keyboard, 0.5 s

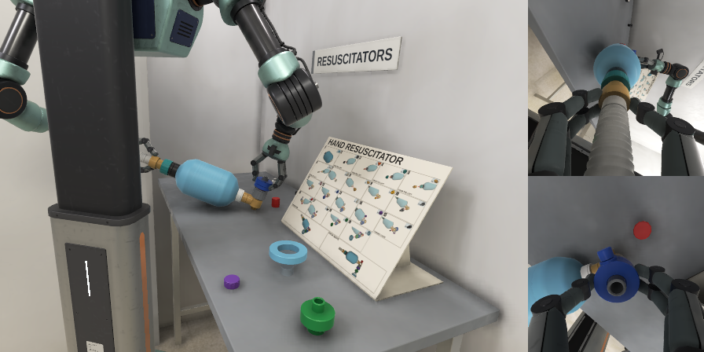R 13 295 1051, -30 95 6, 88 30 -37, 46, tips 0 -32 145, 12 31 146, -12 32 146. L -366 243 1069, 93 33 -18, 35 -93 13, 32, tips 0 24 144, 12 -25 146, -12 -24 146. Base. Camera 396, 1 25 97, 100 -4 0

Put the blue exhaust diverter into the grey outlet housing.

R> a4 f11 s1 x15 L> x15
